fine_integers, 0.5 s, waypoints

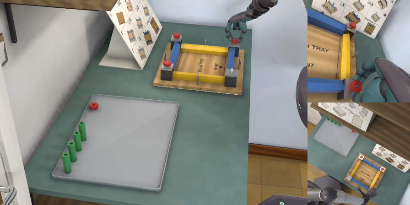R 355 -489 893, 0 0 -100, 89 -46 0, 22, tips 14 28 124, 24 65 125, 7 65 125, -10 41 60, -21 41 55. Base. Camera 411 1270 1755, 14 -81 -57, -99 -17 0
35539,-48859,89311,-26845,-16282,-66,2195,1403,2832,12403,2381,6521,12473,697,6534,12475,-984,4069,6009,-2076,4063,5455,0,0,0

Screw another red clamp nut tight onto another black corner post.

35517,-48661,89131,-31113,-3980,9,831,1933,6340,10838,2073,4828,11873,520,4774,11682,-1025,4118,5738,-2112,4114,5158,2,18,2
